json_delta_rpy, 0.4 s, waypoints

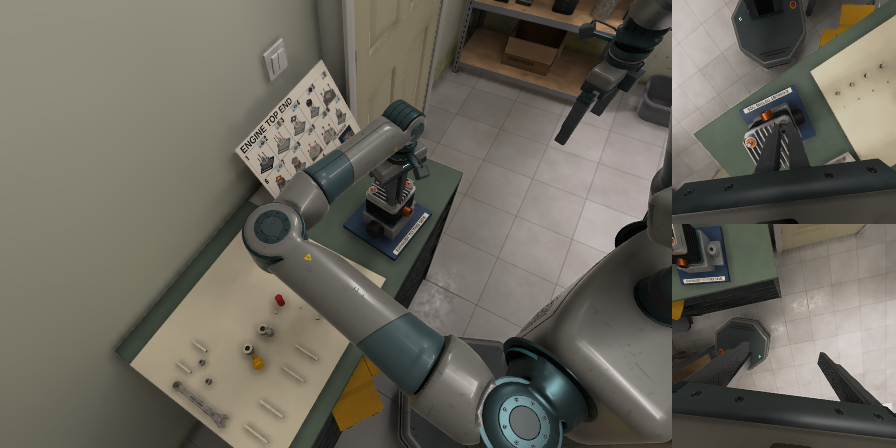R 354 -401 327, 0 0 -100, 0 -100 0, 128. L 542 -5 193, 0 0 -100, 7 100 0, 12. Base. Camera 168 412 988, 44 -27 -86, -62 -78 -6

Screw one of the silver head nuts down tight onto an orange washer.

{"right": {"position": {"x": 0.2, "y": 0.0, "z": -0.1}}, "left": {"position": {"x": 0.2, "y": 0.0, "z": -1.0}, "rotation": {"roll": -0.1, "pitch": 0.1, "yaw": -54.8}, "grip": 0.00}, "base": {"forward": 0.1, "left": 0.2, "turn_left": 0.0}}
